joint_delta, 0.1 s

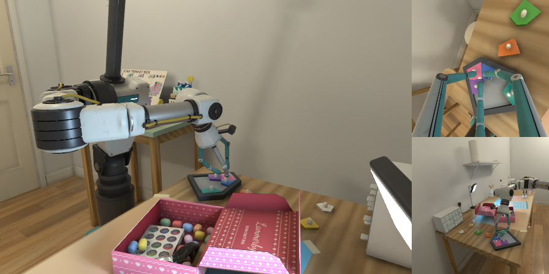R joints 110 29 -92 110 -83 60 -10, 485 134 57, 2 49 -87, -1 -87 -49, 21, tips 0 -17 200, 15 8 200, -15 9 199. Torso joints 157. Camera 1061 -609 462, -63 72 -29, 75 66 -1

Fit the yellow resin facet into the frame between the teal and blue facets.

R554468469463393519833501t500500500i501500500m500500500
